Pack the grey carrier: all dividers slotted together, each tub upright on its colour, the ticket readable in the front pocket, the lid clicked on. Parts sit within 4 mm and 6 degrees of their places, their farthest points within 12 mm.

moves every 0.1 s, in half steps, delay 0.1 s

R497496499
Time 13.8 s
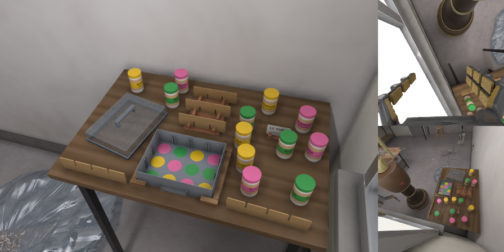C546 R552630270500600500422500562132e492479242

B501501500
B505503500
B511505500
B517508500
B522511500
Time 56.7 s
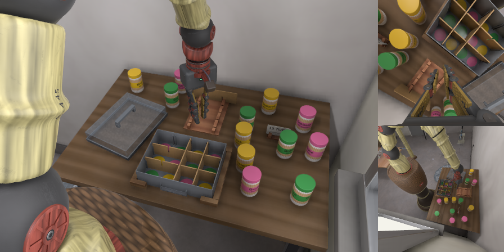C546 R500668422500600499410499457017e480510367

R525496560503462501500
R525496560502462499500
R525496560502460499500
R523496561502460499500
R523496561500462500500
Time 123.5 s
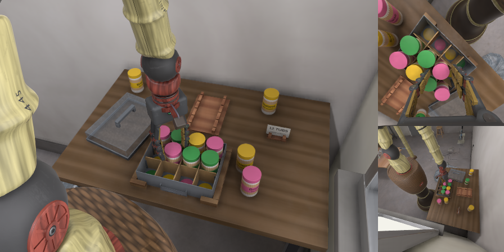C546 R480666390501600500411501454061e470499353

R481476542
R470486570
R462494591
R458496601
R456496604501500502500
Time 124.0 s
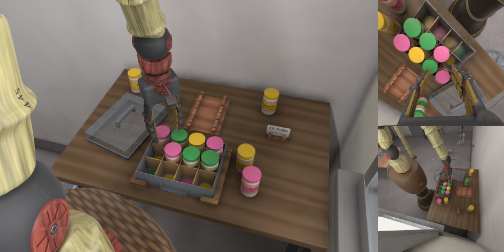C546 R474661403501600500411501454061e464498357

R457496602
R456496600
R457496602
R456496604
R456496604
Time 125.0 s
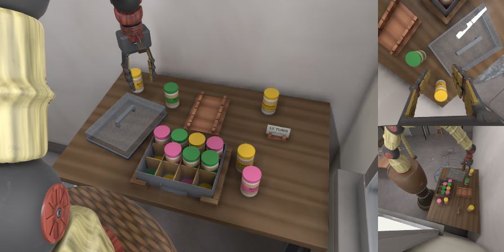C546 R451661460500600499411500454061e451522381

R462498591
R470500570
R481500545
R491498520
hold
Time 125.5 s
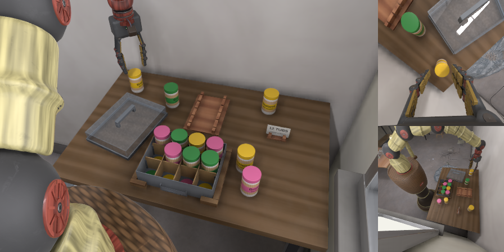C546 R442662481500600499411500454061e446539390

hold
hold
R499508494
R496522490
R496532490
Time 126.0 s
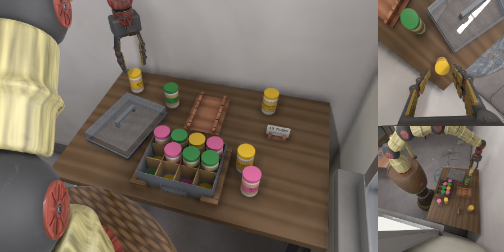C546 R442662482500600500411500454061e446540390

R499532494500500500483
R501526494
R501516494
hold
R500498496
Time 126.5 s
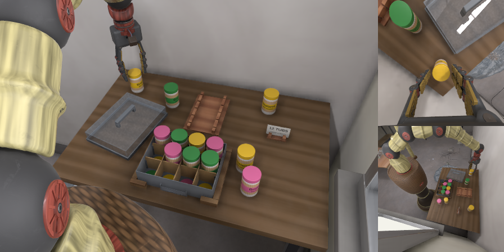C546 R441671481500600500411500454059e445545391

hold
hold
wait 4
R501494494
hold
hold
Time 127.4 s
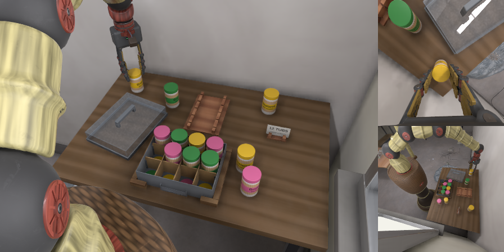C546 R441671481500600500411500454047e445545391

hold
R501476497
R501454494
R506424482
R511408460
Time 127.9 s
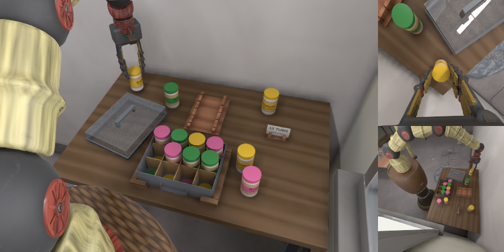C546 R441667481500600500411500454047e445542390

R518408437
R525422414
R530444400
R533460393
R534476388
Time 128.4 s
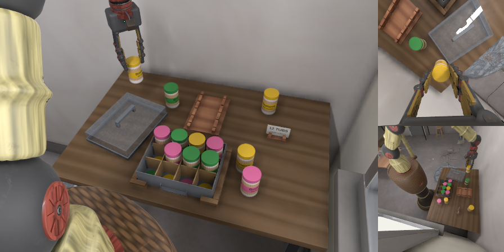C546 R446647464500600501411501454047e448515378

R533482386
R532488384
R534494383
R534498383
R535498385
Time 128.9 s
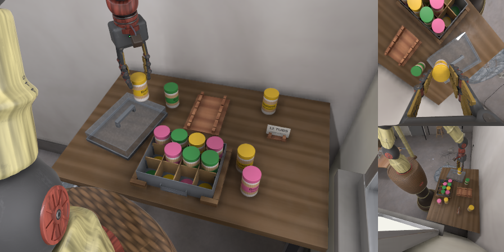C546 R455644435500600501411500454047e453497362

R533498386
R533500386
R533502389
R531502397
R522506421
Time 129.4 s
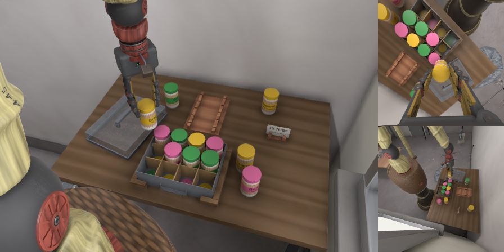C546 R464644405500600501411500454047e457487347

R515508448
R508506474
hold
hold
hold
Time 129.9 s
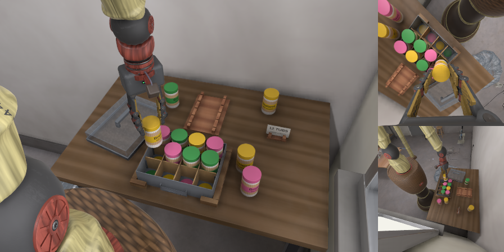C546 R467646393500600500411500454047e459485343

R501512497
R502528499
R502544499
R502550499
R500554496
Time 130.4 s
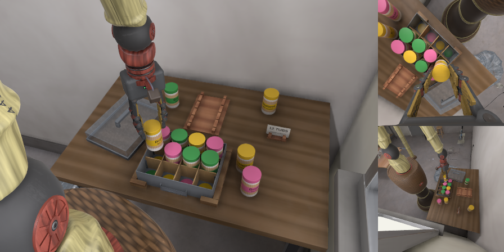C546 R467652394500600500411500454047e460489347

R500552496
R500548496
R501544497
R501532497
R501520497503500501514
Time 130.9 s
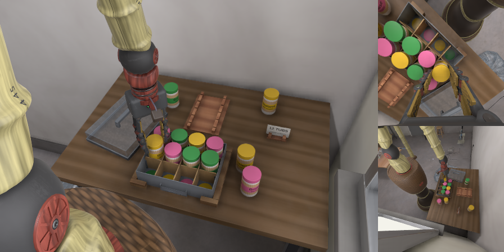C546 R467666394500600500411500454047e461500355

R501508497
R500502496500500500500
hold
hold
hold
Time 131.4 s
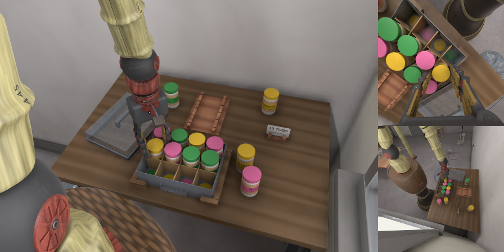C546 R467670394500600500411500454056e462502357

hold
hold
R501480497
R501464497
R507454500
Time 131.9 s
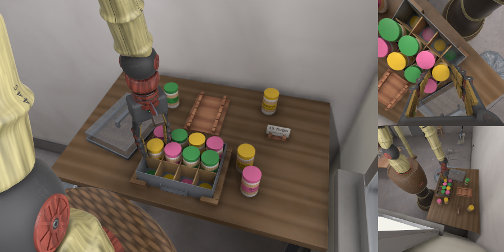C546 R467668394500600500411500454061e462501357

R516458507
R539474521
R563490534
R583498543
R592496551
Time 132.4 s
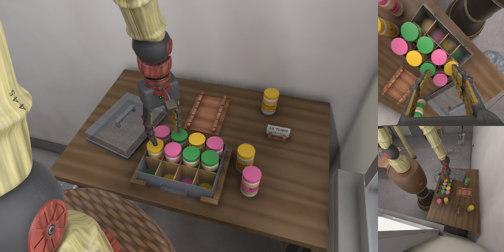C546 R477661399500600500411500454061e466497354

R594496550
R594494550
R592496551
R593496553
R594496550
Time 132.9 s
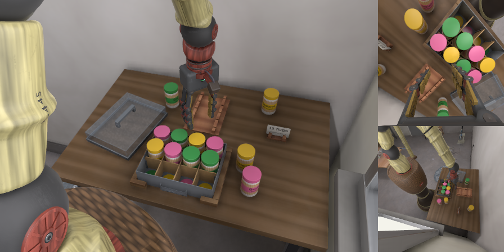C546 R502661413499600500411499454061e479504359

R594496550
R594496550
R594496550
R592496551
R592496551
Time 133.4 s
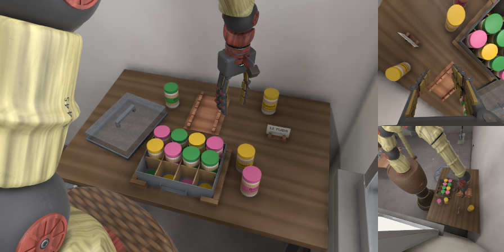C546 R527661428499600500411499454061e492513364

R594496550
R594496550
R590496548
R582496546
R563498534
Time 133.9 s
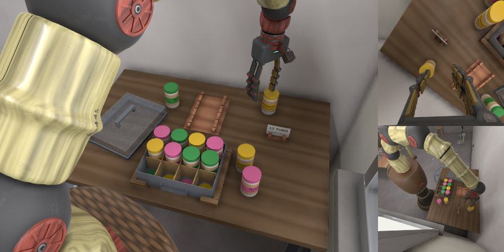C546 R551661442499600499411499454061e504528369

R540500520
R517498508
hold
hold
R500496496
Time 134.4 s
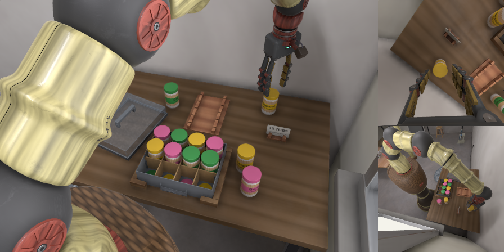C546 R559662446500600500411500454061e509537371

R501498497
R502508503
R500520507
R499532506
R498532501502500499484
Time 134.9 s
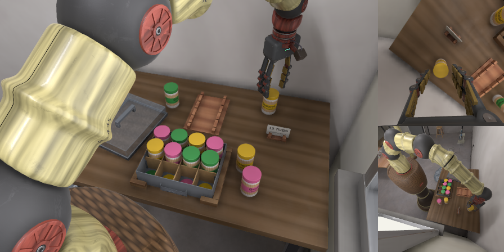C546 R559665447500600500411500454061e509539372

R498526497
R498516497
R500506496500500500500
hold
R501496497
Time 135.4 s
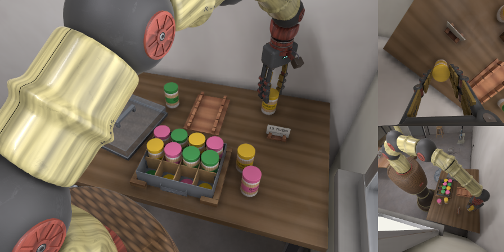C546 R559671448500600500411500454047e509544373

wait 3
R498480497
R497458495
R492430486
R481414469
R467412450
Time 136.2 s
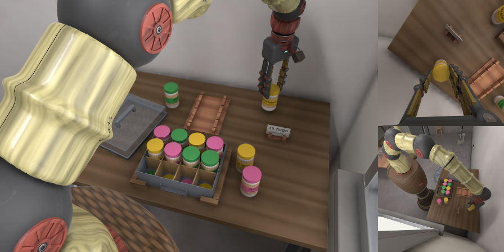C546 R558664447500600500411500454047e508538371

R455424434
R445442421
R441456414
R437472409
R436480408
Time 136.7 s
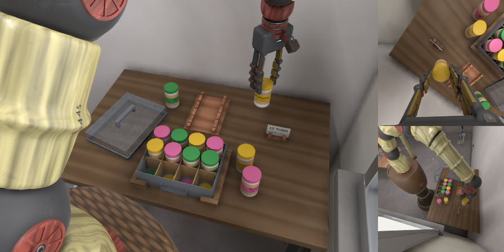C546 R546647430501600501411501454047e500511360

R435486406
R435490406
R435494406
R436496408
R436498408
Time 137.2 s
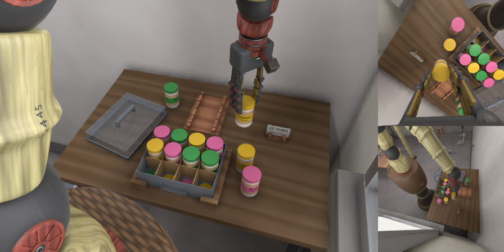C546 R529644406501600501411501454047e491495347

R435498406
R435500406
R436500408
R438502411
R443504418
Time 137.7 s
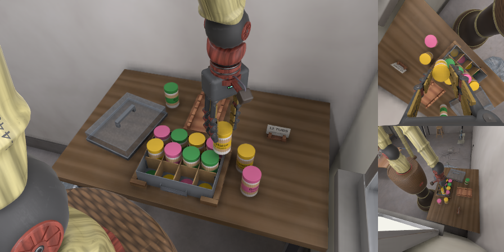C546 R512644382501600501411501454047e482486335

R457506437
R472508458
R487504480
hold
hold
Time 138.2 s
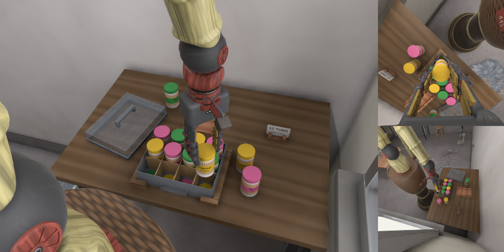C546 R502646368500600501411501454047e478483329

hold
hold
R499512498
R500530500
R500546500
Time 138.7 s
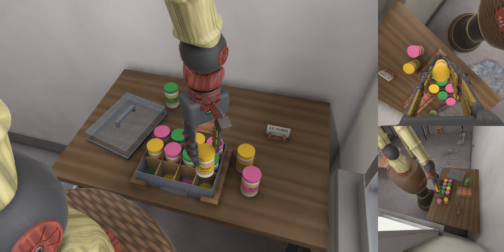C546 R502647368500600500411500454047e478483330

R502550499
R501554497
R500552496
R500550496
R501544497
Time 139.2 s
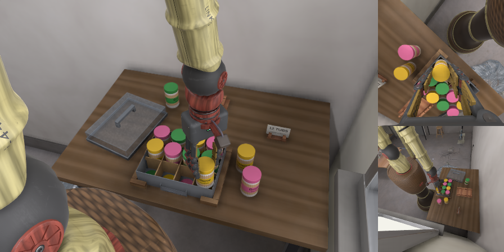C546 R502661369500600500411500454047e484493339

R501532497
R500520500502500499514
R498510497
hold
hold
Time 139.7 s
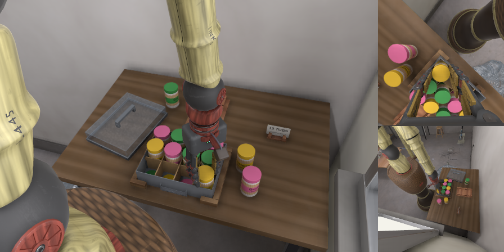C546 R502670369500600500411500454047e486500343

hold
hold
hold
hold
R501478497
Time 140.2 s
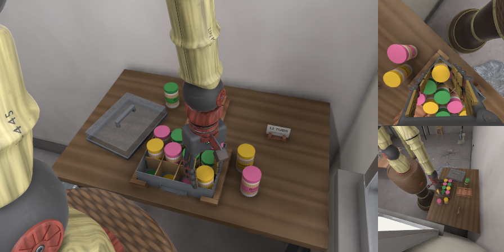C546 R502670369500600500411500454061e486500344

R502460496
R512454497
R526464496
R559478497
R589490497
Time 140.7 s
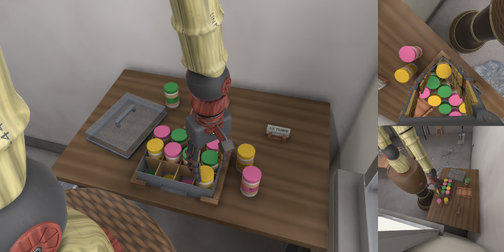C546 R505662368500600501411501454061e485494339

R608496497
R607498495
R586498494
R558498495499500498500
R528498497
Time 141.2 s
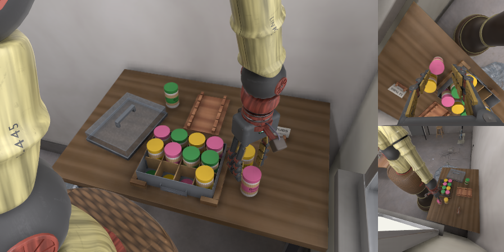C546 R530662368499600500411499454061e499497335

hold
hold
hold
hold
hold
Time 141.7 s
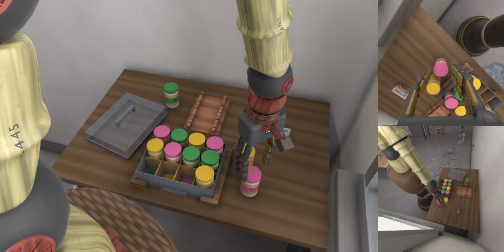C546 R532662368500600500411500454061e500498335

R499498498
R497500499
hold
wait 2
R500508500
R498520501
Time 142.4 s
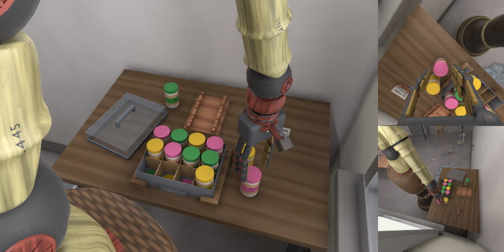C546 R532662368500600500411500454061e500498336

R498530501
R501530502500500500483
R502526499
R501516497
R498506497502500499500
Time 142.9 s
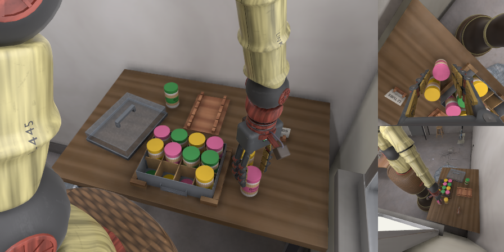C546 R532670369500600499411499454059e503504339

R499498498
hold
hold
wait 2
R501480497
R499460498
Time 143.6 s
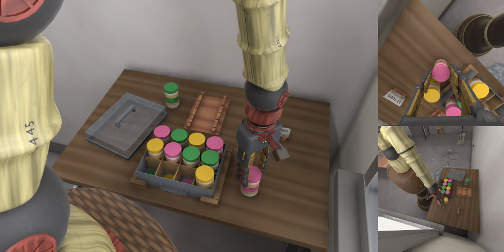C546 R532671369500600500411500454047e504505339

R494430499
R485412498
R472406501
R452416501
R428444504
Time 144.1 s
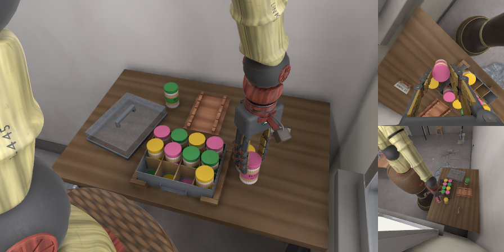C546 R529654369500600501411501454047e495492332

R410474506
R396492507
R393496509
R394498506
R402498504
